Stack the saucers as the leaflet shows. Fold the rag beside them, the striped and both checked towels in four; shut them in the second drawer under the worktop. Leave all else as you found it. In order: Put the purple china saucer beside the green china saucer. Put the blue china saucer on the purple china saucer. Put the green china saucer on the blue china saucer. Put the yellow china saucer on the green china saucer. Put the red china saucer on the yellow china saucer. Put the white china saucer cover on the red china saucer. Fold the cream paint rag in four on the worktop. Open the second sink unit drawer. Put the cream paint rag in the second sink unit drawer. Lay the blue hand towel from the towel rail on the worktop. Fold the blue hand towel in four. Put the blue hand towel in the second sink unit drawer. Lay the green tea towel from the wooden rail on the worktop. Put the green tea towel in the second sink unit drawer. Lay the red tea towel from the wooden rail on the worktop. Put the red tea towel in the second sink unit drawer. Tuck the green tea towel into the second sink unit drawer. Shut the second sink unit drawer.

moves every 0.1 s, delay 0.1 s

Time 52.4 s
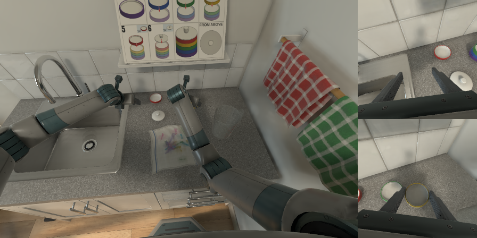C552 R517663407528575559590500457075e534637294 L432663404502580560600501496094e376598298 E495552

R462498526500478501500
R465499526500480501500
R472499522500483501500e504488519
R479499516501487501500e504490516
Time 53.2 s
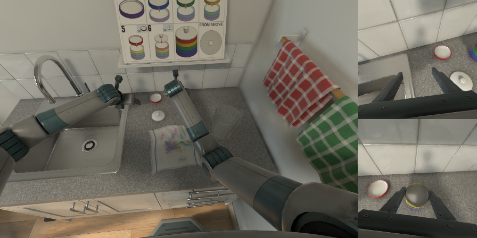C552 R501663418509576565599500486075e535632302 L432663404502580560600501496094e376598298 E495552

hold
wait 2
R501500498
R501502498
R501504498
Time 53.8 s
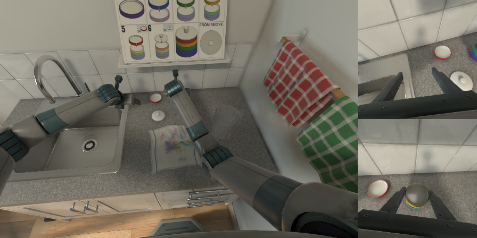C552 R501663418509576565599500486075e535632302 L432663404502580560600501496094e376598298 E495552

R501505498
R501505498
R501505499
R501505499
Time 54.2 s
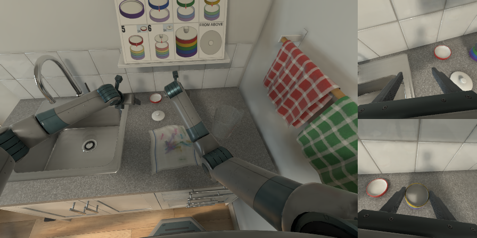C552 R501665418509576565599500486075e535633301 L432663404502580560600501496094e376598298 E495552

R502504499
R502504498
R501503499
R501502499
